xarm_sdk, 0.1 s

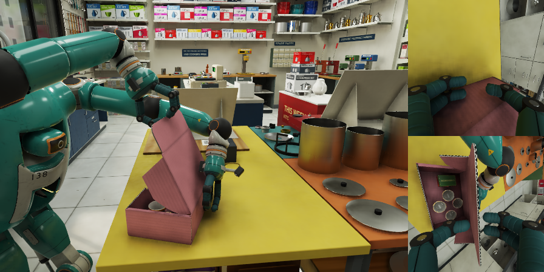R 546 -5 1093, 57 3 -82, 82 2 57, 20, tips 0 -18 129, 12 19 130, -12 19 130. L 662 -30 859, -1 -61 -79, 2 -79 61, 30, tips 0 24 130, 12 -23 131, -12 -23 130. Base. Camera 798 -637 1254, -23 93 -29, 97 24 0
right.set_servo_cartesian([545.6, -4.5, 1093.1, 145.2, -0.7, 91.8])
right.set_gripper_position(136)
right.move_thumb(0.0, -18.4, 128.5)
right.move_index(11.5, 18.8, 130.2)
right.move_middle(-11.5, 19.1, 129.8)
left.set_servo_cartesian([661.6, -29.7, 859.0, 142.6, 1.2, 0.6])
left.set_gripper_position(202)
left.move_thumb(0.0, 24.1, 129.7)
left.move_index(11.5, -22.9, 130.6)
left.move_middle(-11.5, -22.9, 130.4)
base.move(0.0, 0.0, 0.0)

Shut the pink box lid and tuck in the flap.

right.set_servo_cartesian([555.7, -3.6, 1079.1, 145.1, -0.8, 91.9])
right.set_gripper_position(110)
right.move_thumb(0.0, -19.3, 129.5)
right.move_index(11.5, 18.8, 131.2)
right.move_middle(-11.5, 19.1, 130.8)
left.set_gripper_position(200)
left.move_thumb(0.0, 24.0, 129.7)
left.move_index(11.5, -23.0, 130.5)
left.move_middle(-11.5, -23.0, 130.3)
base.move(0.0, 0.1, 0.0)
